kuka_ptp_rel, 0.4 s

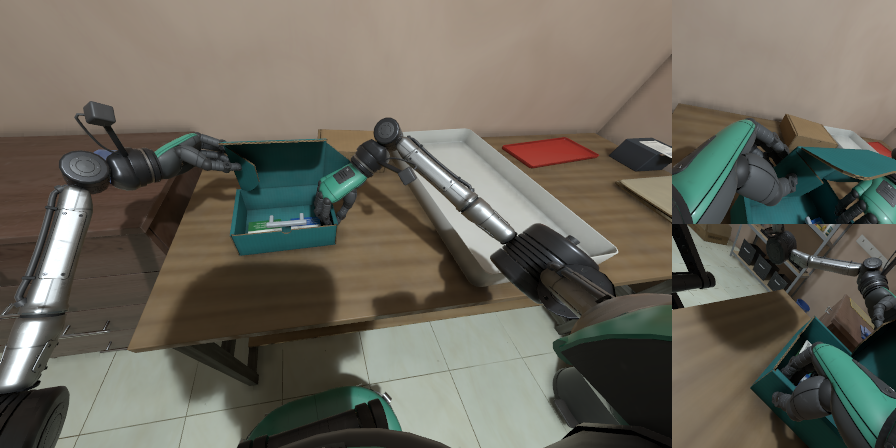R joints 55 36 -39 88 93 -89 -64, 495 -118 875, -3 10 -99, -18 98 10, 4, tips 16 38 125, 21 59 125, 4 56 125, -13 52 121, -27 54 109. L joints 39 23 -13 94 77 -59 29, 599 74 996, -6 -91 -42, -99 11 -9, 15, tips 15 -31 123, 21 -58 125, 4 -64 125, -12 -62 121, -28 -90 109. Torso joints 223. Base. Head -14 40. Camera 146 -21 1271, 64 -19 -75, -24 -97 4

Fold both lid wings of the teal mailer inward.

R: GRIP(0.0)
L: PTP_REL {A1 -0.42, A2 0.11, A3 0.12, A4 0.48, A5 -0.01, A6 0.22, A7 -0.22}
L: GRIP(0.0)
L: SET_thumb({thumb_x -0.1, thumb_y -4.9, thumb_z -1.5})
L: SET_index({index_x 0.6, index_y 2.5, index_z -0.9})
L: SET_middle({middle_x 0.0, middle_y 1.3, middle_z -0.4})
